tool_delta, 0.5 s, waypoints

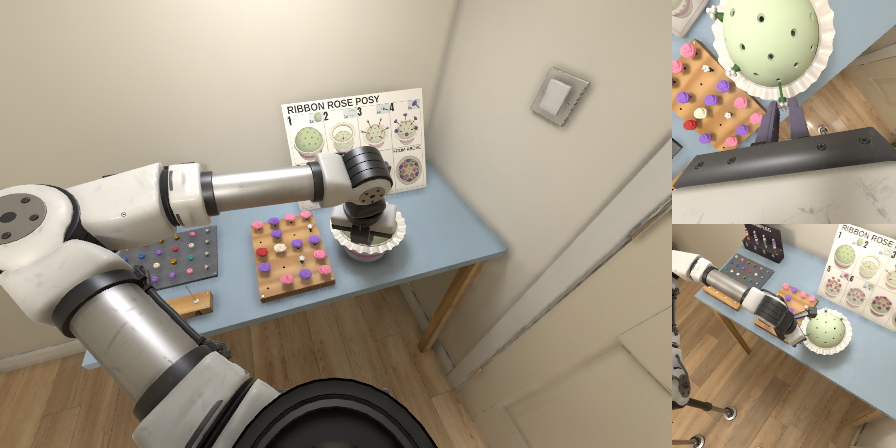R 57 456 393, 8 95 30, 97 -1 -23, 15. Base. Camera 1378, 0 72 69, 100 0 0

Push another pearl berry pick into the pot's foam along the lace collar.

R517499520499500500498
